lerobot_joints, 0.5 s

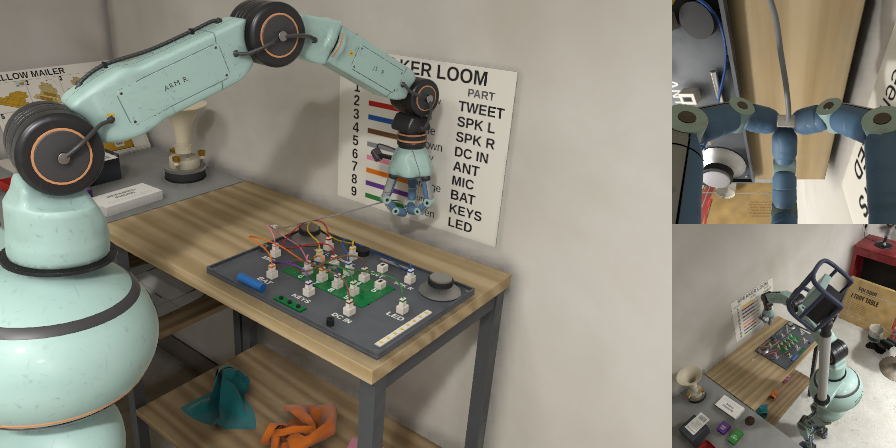R joints 15 57 57 0 61 15, 632 -177 92, -1 -3 -100, 87 -50 1, 5, tips 0 -12 134, 11 9 134, -4 3 128. Torso joints 306. Base. Camera -412 -900 603, 69 61 -39, 67 -74 2
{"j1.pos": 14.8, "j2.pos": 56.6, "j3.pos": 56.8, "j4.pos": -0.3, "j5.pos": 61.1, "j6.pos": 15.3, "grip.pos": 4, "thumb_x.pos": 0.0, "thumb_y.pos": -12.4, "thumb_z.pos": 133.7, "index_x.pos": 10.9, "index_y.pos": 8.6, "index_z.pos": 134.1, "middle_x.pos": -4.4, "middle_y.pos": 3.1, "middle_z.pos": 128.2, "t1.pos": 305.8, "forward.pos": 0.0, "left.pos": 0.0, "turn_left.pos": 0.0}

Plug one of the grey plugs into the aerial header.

{"j1.pos": 12.6, "j2.pos": 64.6, "j3.pos": 55.6, "j4.pos": -8.3, "j5.pos": 52.6, "j6.pos": 22.3, "grip.pos": 0, "thumb_x.pos": 0.0, "thumb_y.pos": -5.8, "thumb_z.pos": 129.7, "index_x.pos": 2.1, "index_y.pos": 1.3, "index_z.pos": 127.1, "middle_x.pos": -1.5, "middle_y.pos": 1.0, "middle_z.pos": 125.8, "t1.pos": 305.8, "forward.pos": 0.0, "left.pos": 0.1, "turn_left.pos": 0.0}
